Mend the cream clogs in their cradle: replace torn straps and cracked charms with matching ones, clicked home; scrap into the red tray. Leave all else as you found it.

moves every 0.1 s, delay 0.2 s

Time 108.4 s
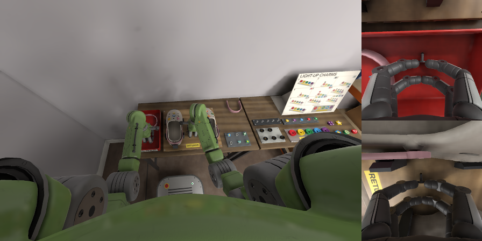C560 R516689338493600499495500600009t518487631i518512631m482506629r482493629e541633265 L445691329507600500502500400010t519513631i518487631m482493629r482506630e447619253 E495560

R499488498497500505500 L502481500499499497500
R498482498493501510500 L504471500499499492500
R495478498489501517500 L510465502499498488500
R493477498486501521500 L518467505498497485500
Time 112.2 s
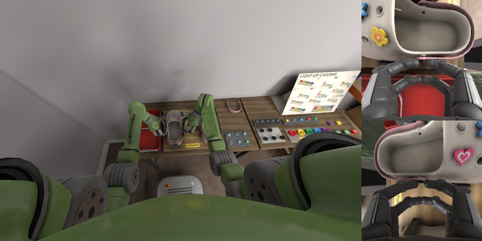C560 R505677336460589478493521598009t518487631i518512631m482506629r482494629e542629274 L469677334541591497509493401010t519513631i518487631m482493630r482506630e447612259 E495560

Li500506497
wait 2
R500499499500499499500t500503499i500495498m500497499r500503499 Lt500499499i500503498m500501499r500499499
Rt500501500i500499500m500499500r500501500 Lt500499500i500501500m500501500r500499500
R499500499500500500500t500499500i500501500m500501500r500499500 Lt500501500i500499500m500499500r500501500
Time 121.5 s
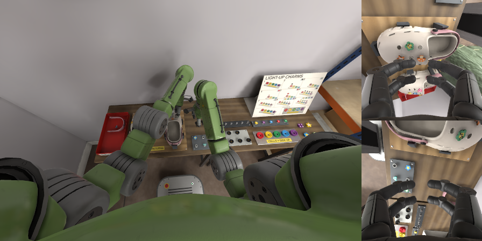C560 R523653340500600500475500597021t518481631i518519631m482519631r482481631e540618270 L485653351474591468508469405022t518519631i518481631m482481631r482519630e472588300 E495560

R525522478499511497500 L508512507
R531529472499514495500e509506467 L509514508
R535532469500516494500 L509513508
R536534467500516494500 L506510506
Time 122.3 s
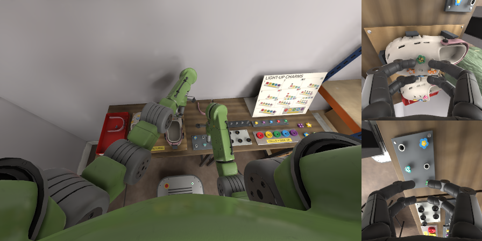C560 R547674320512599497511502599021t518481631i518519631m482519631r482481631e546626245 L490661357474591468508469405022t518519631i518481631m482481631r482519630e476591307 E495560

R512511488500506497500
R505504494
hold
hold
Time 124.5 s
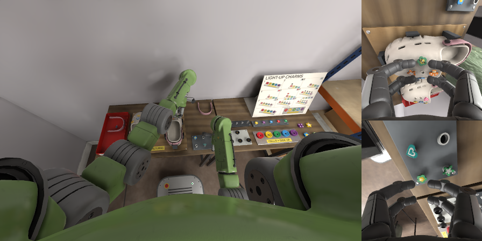C560 R555685313517598496523500597021t518481631i518519631m482519631r482481631e546630239 L489664356473591468507469405022t518519631i518481631m482481631r482519630e475594306 E495560

hold
hold
hold
Rt500507500i500495500m500495500r500505500 Lt500494500i500505500m500505500r500495500
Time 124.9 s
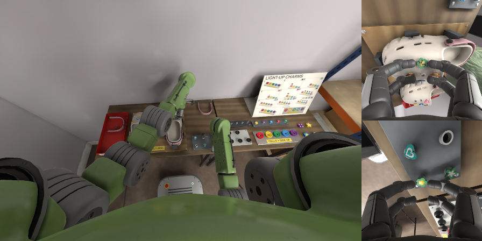C560 R555687313517598496523500597021t518481631i518519631m482519631r482481631e546630238 L489666356473591468507469405022t518519631i518481631m482481631r482519630e475595306 E495560

hold
Ri500495500m500495500r500505500 Lt500494500i500505500m500505500
R499500499t500499500i500500499m500495500r500505500 Lt500501500i500501500m500505500r500495500
Rt500498499i500500499m500495500r500505500 Lm500505500r500495500
Rm500495500r500505500 Li500501499m500505500r500495500
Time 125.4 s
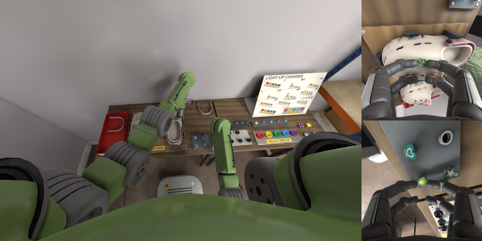C560 R555687314517598497523499597015t518486631i518517631m482513631r482486631e546630239 L489665356474591468507469405015t518515632i518484631m482486631r482514630e475595306 E495560

Rm500495500r500505500 Lm500505500r500495500
Rm500495500r500505500 Lm500505500r500495500
Rt500501500m500497500r500503500 L499499498m500505500r500495500
Rt500505499i500494498m500495497r500505497 Lt500497498i500504498m500503498r500497498
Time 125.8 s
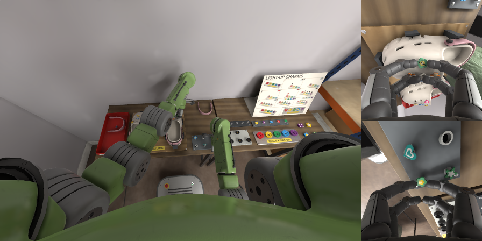C560 R555687313517598496523500597017t518484630i518517630m482508631r482491631e546630238 L489666356473591468507469405016t518516631i518484631m482491631r482509631e475595306 E495560

Rt500505498r500505496 Lt500493496i500510495m500508494r500493494
Rt500505498i500493497m500495496 Lt500489494i500515491m500513490r500488490
Rm500495497r500505497 Li500517491m500513491r500487491
Rt500505498i500492497m500494497r500506497 Lt500488494m500513492
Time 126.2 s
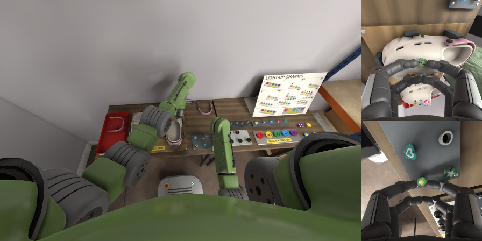C560 R555687313517598496523499597015t518485630i518516630m482506630r482494630e546630239 L489666356473591468507469405015t518515630i518484631m482494630r482506629e475595306 E495560

Ri500491496
Rt500506497i500490496m500493496r500507496
Rt500507497i500489495m500492496r500508496 Li500518490
hold
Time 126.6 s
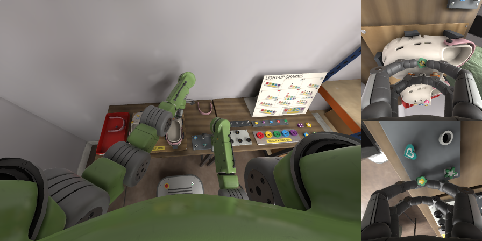C560 R555687313517598496523499597014t518485631i518516631m482506630r482494630e546630239 L489665356474591468507469405015t518515631i518484631m482495629r482506628e475595306 E495560

Rt501508496i500488494m500491494r500509494
Ri500487493m500490493r500510493 L498501499501499497500t501483489i500526483m500520485r500480486
Rt500509495i500486493m500489493r500511493 L497502498501498493500t501477482i500533472m500528475r500473476
Ri500485492r500512493 L497503497501497490500r500472476
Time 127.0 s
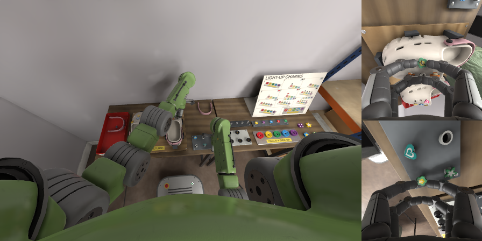C560 R555687313517598496523499597014t519485631i518516631m482506630r482494630e546630239 L488665356475592469507469405015t518515631i518484631m482495629r482505628e474595305 E495560

Rt500510494i500484491m500488492r500512492 L497503497500496490500t499475481i500535471m500529474r500471475
L499503498500496492500t498475482
Rt500511494i500483491m500486491r500514491 L499502498500497495500
L499503498500498497500
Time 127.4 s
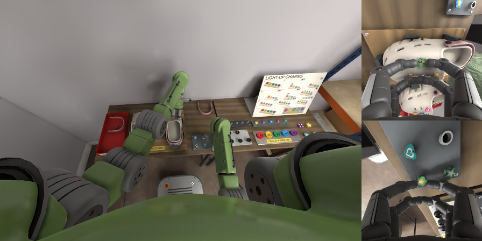C560 R555687314517598496523499597014t519486631i518516631m482506630r482494630e546630239 L489666356489594469506469405015t519515632i518485631m482495629r482505629e470598303 E495560

L498504498500499497500
L498504498500499497500t500475479
L498504498500499497500
L498504498500499497500
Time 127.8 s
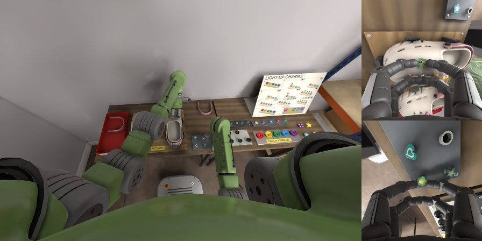C560 R555687314517598496523499597014t518486631i518516631m482506630r482494630e546630239 L488666356493595469507470405014t519514633i518485632m482495629r482505629e468598303 E495560

L499504498500499497500
L499504498500498496500t499476477i500535468
L499504498499498496500
L498504497499499497500
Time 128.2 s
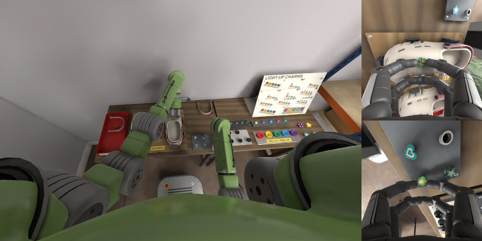C560 R555687314517598496524499597014t518486631i518516631m482506630r482494630e546630239 L488666356496595470506470405013t520514633i518485632m482495629r482505629e467599302 E495560

hold
hold
R499498500 Lt499477478i501533471m500527476r500473477
R499495500 Lt499480482i501529478m500523482r500477483
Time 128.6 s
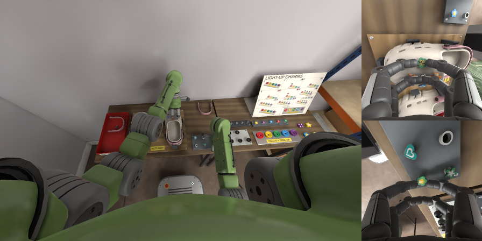C560 R555687314517598496523499597014t518486631i518516631m482506630r482494630e546630239 L489666356500595470506470405014t519514633i518485632m482495629r482505629e466599302 E495560

R499489501500499500500t501510494i500484491m500487492r500513492 Lt499482484i501526481m500520485r500480486
R498485503499498501500 Lt498484487i501523485m500518488r500482489
R496483507499496502500m500488492r500512492 L499503498t497486487i501521486m500516489r500484490
R494482511498493503500 L499501498t499486488i501519487m500515490r500485491
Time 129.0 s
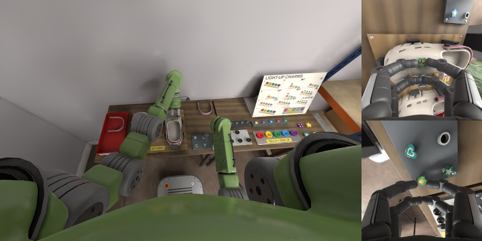C560 R555683314517599496522500598014t519486631i518516631m482506630r482494630e546629240 L489666356500595470507470405013t519514633i518485632m482495629r482505629e466599302 E495560

R492483515498490505500t499510494 L498497499t500486490i501519488m500514491r500486492
R491485517498489505500 L495491500t501487491i501519487r500487492
R490486518498488506500 L487484499501500500500t501488493i501518488m500513492
R490485518498488506500 L477479497502500501500i501518488
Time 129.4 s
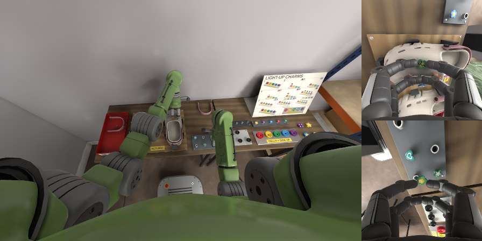C560 R552677319512599495511503599014t519485631i518516631m482506630r482494630e545627245 L488665356500595469507469405014t518514631i518484633m482495630r482505629e466599301 E495560

R490485518498488506500 L464481494503500501500i501518488r500488492
R490486518499488506500 L454483494503500501500
R490486519499488506500 L447489494503500502500t500489493i501517488m500512492r500488493
R490486519499488506500e500496515 L445494495503500502500i501517488e478500486
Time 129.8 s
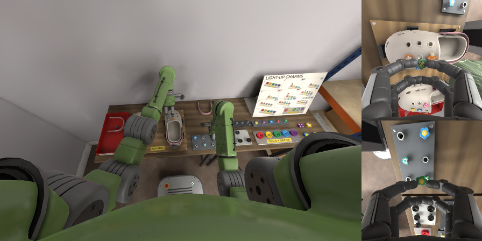C560 R548671327505600494494507600014t518486631i518516631m482506630r482494630e545624254 L477657355499596473507473404014t518514631i518484632m482495630r482505629e461597298 E495560

R491486519499488506500e500499513 L444498496504500502500i501517488e478501487
R490487519499487506500e500500513 L443499496504500502500i501517489e479502488
R485488520499485507500 L443500496503500503500e480504490
R478489521500483509500 L444500496503500503500
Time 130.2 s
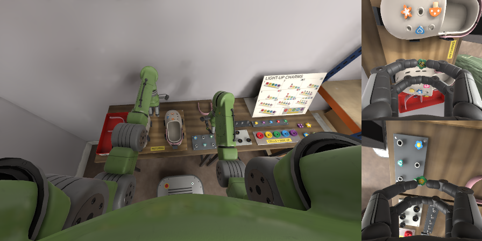C560 R544666336496600493473506596014t518486631i518516631m482506630r482494630e546622265 L452656353497598479508479402014t518514631i518484632m482495630r482505629e450599289 E495560

R469491522501480511500 L443500496504500503500
R461494522502477512500 L443500495504500502500
R454495523503475514500 L445501493504501502500
R451495524504474515500 L447503489504501503500
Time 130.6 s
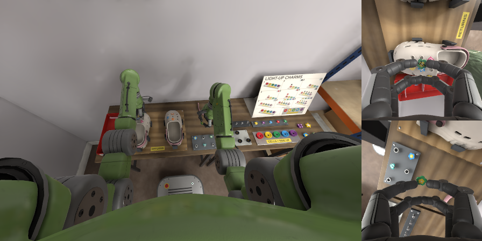C560 R531663345485598490446500584014t518486631i518516631m482506630r482494630e544619276 L428656352494599484508484402014t518514631i518484632m482495630r482505629e441602286 E495560

R451496525505474515500 L451507483504500503500
R451496524506474515500 L454510476504500503500
R455499521507477515500e493498517 L457514470504500502500e491523476
R460502517507481513500e491488519 L459516465504500502500e493526473
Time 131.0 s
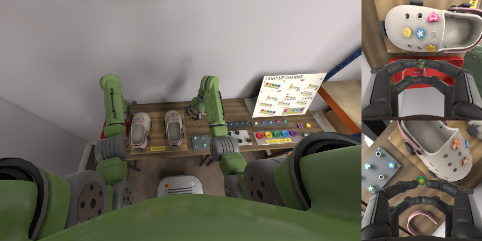C560 R513662355471595487423485562014t518486631i518516631m482506630r482494630e542618286 L409659347492599489508490401014t518514631i518484632m482495630r482505629e437606281 E495560

R470507511505486510500 L460517463503500502500e495522473
R480509506504492506500 L461517464503500503500
R490512500502497503500 L465520467503500503500
R496507499 L469522472503500502500
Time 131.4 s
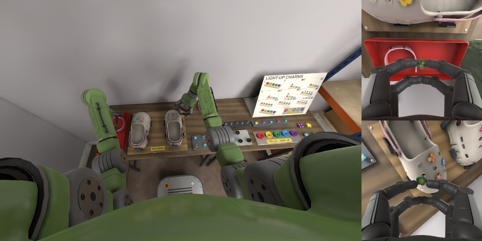C560 R498662361460590484414468539014t518486631i518516631m482506630r482494630e538613295 L392664333489599494508495400014t518514631i518484632m482495630r482505629e434614270 E495560

R500504499501500501500 L475527479502500501500
L481530486501500501500
L488531493t500489494i501517489
L493530497t500492496i501514492m500509495r500491495
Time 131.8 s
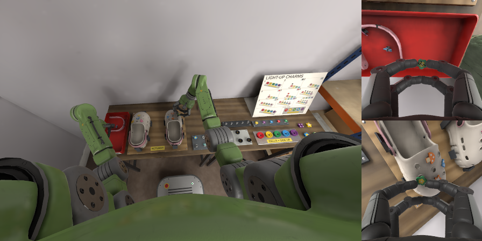C560 R496664361458590485414466537014t518486631i518516631m482506630r482494630e537615295 L379675323488599498508499400014t518514631i518484632m482495630r482505629e432620263 E495560

L496523499t500497499i500505498m500503499r500497499
L498515499t500500499i500499500m500499500r500501500
L500507499501500501500t500501499i500498500
L501501499t500502499i500497500m500499499r500501499
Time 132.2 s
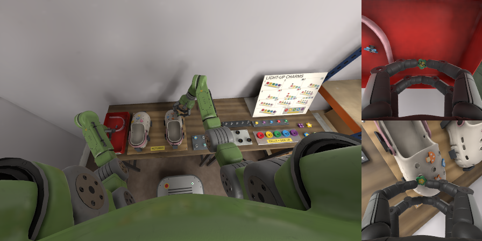C560 R496665361458590485414466537014t518486631i518516631m482506630r482494630e537615295 L376687322487599498508499400014t518515632i518485632m482494631r482506630e431624262 E495560

L501490499t500504500i500496500m500497500r500504500
L501480499t500506500i500494499m500489500r500511500
L503468498t500503500i500497499r500511501
Ri500485492 L505458497i500500499m500491500
